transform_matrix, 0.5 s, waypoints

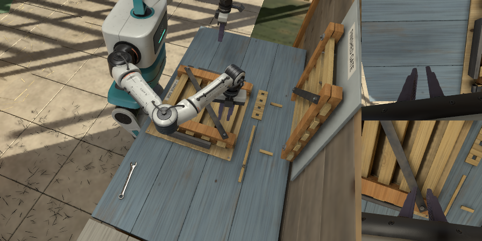R 486 -219 115, 0 0 -100, 100 8 0, 26. L 391 329 127, 0 0 -100, -1 -100 0, 23. Base. Camera 453 -920 1023, -13 57 -81, 97 23 0
right matrix: -0.078 0.997 -0.005 0.486 0.997 0.078 0.002 -0.219 0.002 -0.004 -1.000 0.115; gripper: 0.026
left matrix: 1.000 -0.005 0.004 0.391 -0.005 -1.000 -0.003 0.329 0.004 0.003 -1.000 0.127; gripper: 0.023
base: 0.000 0.000 0.000

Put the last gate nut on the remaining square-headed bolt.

right matrix: -0.375 0.927 0.009 0.610 0.927 0.375 0.001 -0.383 -0.002 0.008 -1.000 0.116
left matrix: 1.000 -0.005 0.003 0.391 -0.005 -1.000 -0.003 0.329 0.003 0.003 -1.000 0.127
